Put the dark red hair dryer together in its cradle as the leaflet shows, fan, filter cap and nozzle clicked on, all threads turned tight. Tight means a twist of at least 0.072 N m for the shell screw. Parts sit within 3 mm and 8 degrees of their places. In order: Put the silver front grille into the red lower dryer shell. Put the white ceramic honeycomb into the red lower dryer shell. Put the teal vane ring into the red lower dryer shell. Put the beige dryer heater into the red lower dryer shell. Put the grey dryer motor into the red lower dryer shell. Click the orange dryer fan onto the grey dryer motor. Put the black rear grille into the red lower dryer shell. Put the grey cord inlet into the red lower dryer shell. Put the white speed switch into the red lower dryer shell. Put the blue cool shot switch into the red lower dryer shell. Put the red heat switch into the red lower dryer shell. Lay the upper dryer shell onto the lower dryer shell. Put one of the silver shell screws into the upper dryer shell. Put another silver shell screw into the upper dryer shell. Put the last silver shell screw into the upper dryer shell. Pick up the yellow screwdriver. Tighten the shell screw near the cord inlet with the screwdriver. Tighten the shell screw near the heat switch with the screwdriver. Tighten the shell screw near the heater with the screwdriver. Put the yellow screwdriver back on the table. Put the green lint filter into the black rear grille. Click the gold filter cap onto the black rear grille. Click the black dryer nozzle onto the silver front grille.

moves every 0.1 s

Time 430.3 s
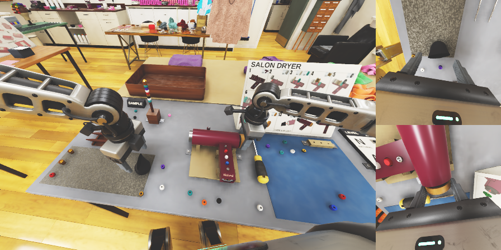C547 R554605326500600499512501599055e613543285 L457595301500600500528500596078e398506279 E492547

R492499501
R490499501
R489500501
R487500501501499501500
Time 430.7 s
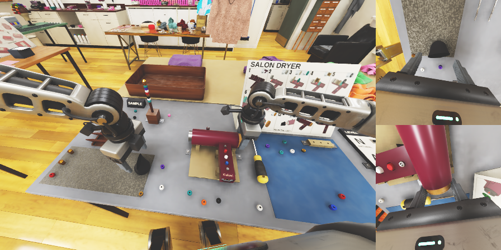C547 R552605326503600499512501599055e611544288 L457595301500600500528500596078e397506279 E492547

R487500501
R487500501
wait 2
R488500501
R490500501
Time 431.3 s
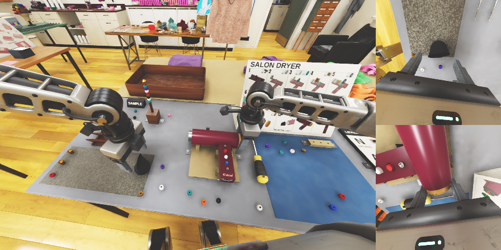C547 R552605326504600500512500599055e610544288 L457595301500600500528500596078e397506279 E492547

R493500500
R497499500
R500499499
R503499499
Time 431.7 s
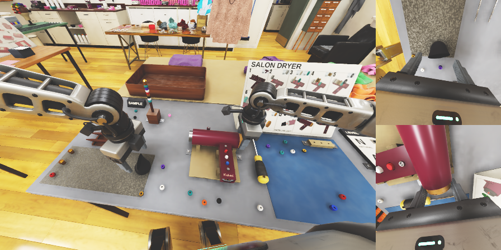C547 R553605326501600500511500599055e612544287 L457595301500600500528500596078e398506279 E492547

R505500499
R506500499 L501500500
hold
R505500500
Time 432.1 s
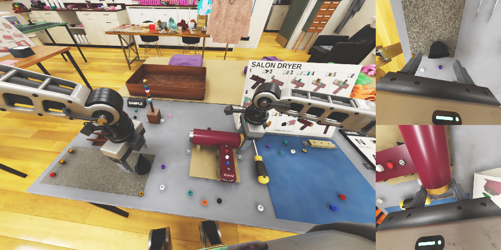C547 R553604325499600500511500599055e614543285 L458595301500600500528500596078e398506279 E492547

hold
hold
hold
R503500500 L500506500
R502500500 L500514500
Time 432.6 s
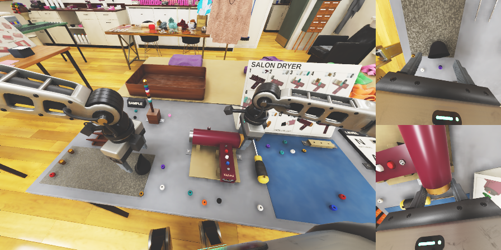C547 R553604326499600500512500599055e614543285 L458596301500600500528500596078e398507279 E492547

R501500500 L500526500
R500500500500500499512 L500533501500501500500e500526509
L500532501e498533507
L500525501e495528503
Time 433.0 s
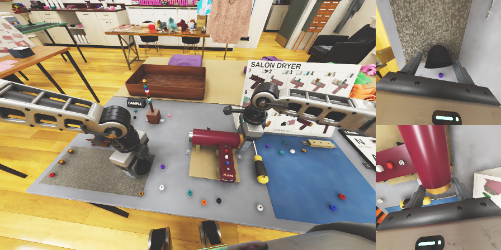C547 R553604326500600500512500599067e613543286 L457608302500600500529500596078e398517283 E492547

L500516500e499519502
R500499500 L500508500
R500495500 L500503500
R500487500 L500501500500500500474
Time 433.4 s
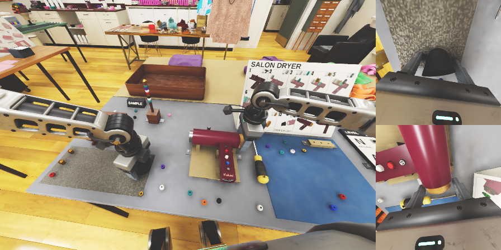C547 R553604326500600500511500599067e613543286 L457613302500600500529500596078e398522283 E492547

R500477500
R500470500
R500474500
R500482500
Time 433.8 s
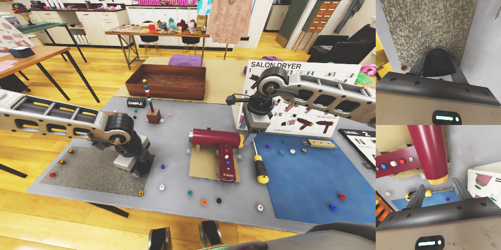C547 R553593326500600500511500599067e613540286 L457613302500600500529500596056e398522283 E492547

R500491500 L500500500500500500493
L500500500500500500504
hold
hold
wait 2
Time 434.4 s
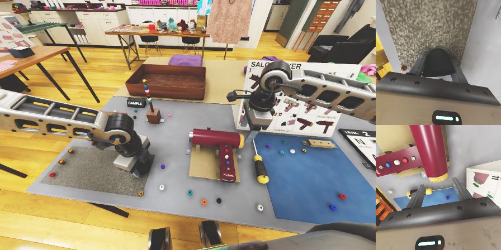C547 R553591326500600500511500599067e613539286 L457613302500600500529500596056e398522283 E492547

R491497498500501502505 L500488500
R481492495501502505500 L502477500500499499500
R466485491503504509500 L509473503497492493500
R454480489505507512500e491498511 L517475505493485487500
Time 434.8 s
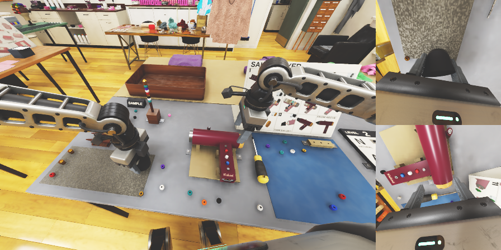C547 R542586323491600503516498599072e612539288 L460604302507600497522501598056e396519281 E492547

R446476487505508514500e487498515 L523479507490480483500
R444475486504507515500e485499517 L526482508488478482500
R444475486504507515500 L528483509485477482500
R445475486504508515500 L528483509483477482500
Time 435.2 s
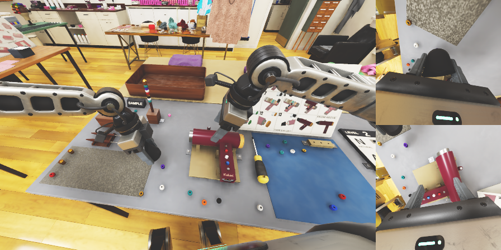C547 R519576317471595512528496596072e605539296 L471596306535593485492519598056e393521279 E492547

R446476486503507515500 L528483508482478482500
R449477487502506515500 L528482508480479483500
R461482490502505512500 L527481509478480484500
R475488494501504508500 L527481509477481484500
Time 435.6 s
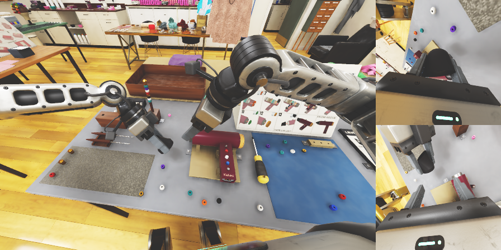C547 R500567312455588518536499593072e594540304 L483588310562574475472551581056e394528280 E492547

R488494497 L526481508476483485500
R496498499 L525482508476486486500
L519486507481490490500
L513490504487493493500
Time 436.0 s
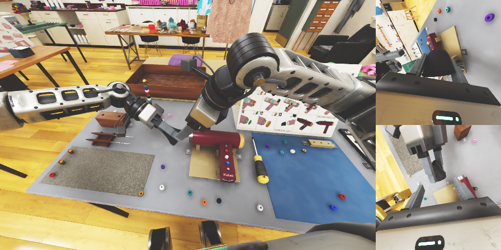C547 R498566311454587518537500593072e592540305 L492581313579553468470578555056e397535282 E492547

L506495502
L502499501498499499500
L500500500
hold
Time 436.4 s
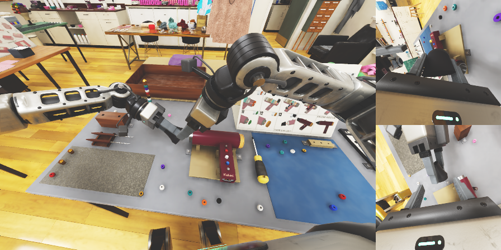C547 R498566311454587518537500593072e592540305 L493581313580550468471581552056e398537283 E492547

hold
hold
R496507502
R492515504
R489522505
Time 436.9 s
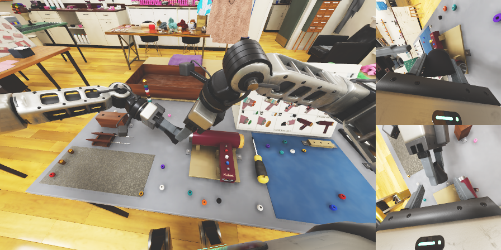C547 R496569312454587518537500593072e591542306 L493581313580550468471580552056e398537283 E492547

R487524506
R487524505
R489521504
R492514503
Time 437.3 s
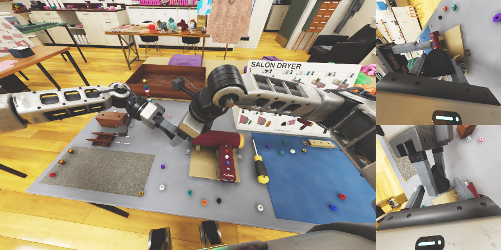C547 R491579314454587518537500593072e587547306 L493581313580550468471580552056e398537283 E492547

R495509502
hold
hold
hold
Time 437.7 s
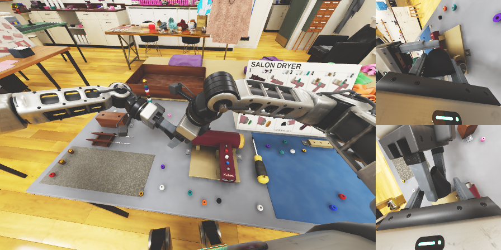C547 R490581315454587518537500593072e586548306 L493581313580550468471580552056e398537283 E492547

R500500500500500500470
hold
hold
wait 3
L500500500500500500522
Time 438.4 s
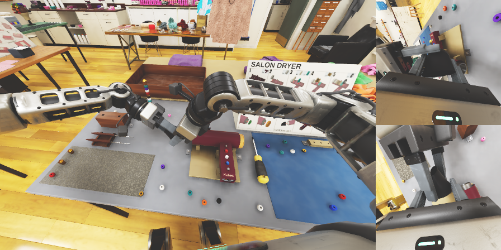C547 R490581315454587518537500593056e586548306 L493581313580550468471580552056e398537283 E492547

hold
hold
hold
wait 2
L498498501
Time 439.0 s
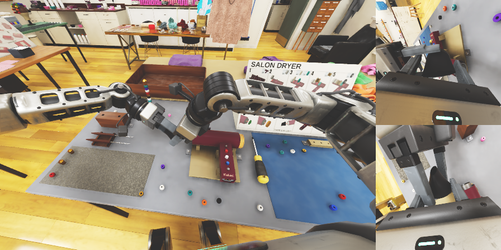C547 R490581315454587518537500593056e586548306 L493581313580550468471580552078e398537283 E492547

L493496503
L485491506
L476485509
R501503503500499498500e498495502 L469483511
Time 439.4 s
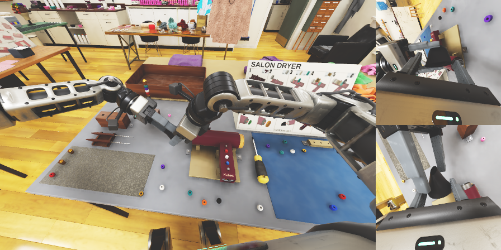C547 R490581315454587518537500593056e586548306 L485576316580550468471580552078e395535281 E492547

R502510508499497494500 L464484510
R502520516497493486500 L463488505
R504531525495489478500 L466494500
R506536532494487474500 L476499498
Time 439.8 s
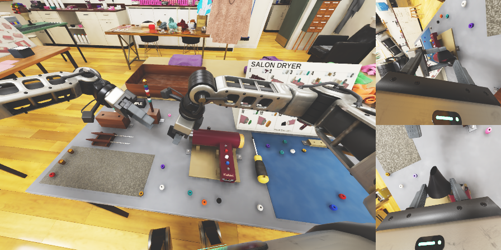C547 R491591323475596509525498597056e579546310 L470572318580550468471580552078e389532275 E492547

R507539533493486474500 L489500499
R510533526494489479500
R513524514497494488500
R512513505499498495500
